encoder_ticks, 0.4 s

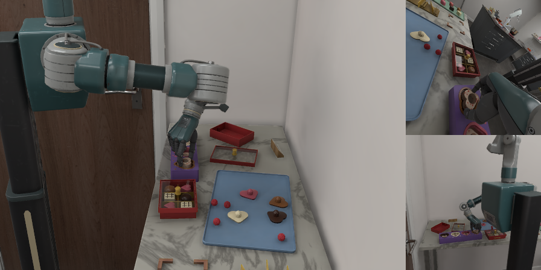R joints 83 11 -111 91 -75 98 37, 387 -7 61, 0 0 -100, -73 -68 1, 27, tips 15 18 124, 15 74 126, 7 45 64, -10 41 58, -22 41 52. Torso joints 809. Base. Camera 97 -1210 716, 25 87 -42, 96 -27 1
2989,2177,786,3084,1192,3160,2468,27,15,18,124,15,74,126,7,45,64,-10,41,58,-22,41,52,809,0,0,2048

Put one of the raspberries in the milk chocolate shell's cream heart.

2989,2177,786,3084,1193,3160,2468,36,15,12,125,15,82,126,7,44,69,-10,41,61,-21,41,52,809,0,0,2048
